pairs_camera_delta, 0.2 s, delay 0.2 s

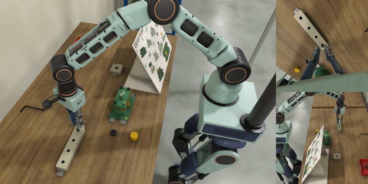R -245 121 892, -4 69 72, -82 -43 38, 21. Base. Camera 822, 3 -69 -72

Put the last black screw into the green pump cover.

position x=-1 y=+11 z=+14 rotation rx=-0.1 ry=+0.0 rz=+0.2 | base forward=+0 left=+0 turn_left=+0.0
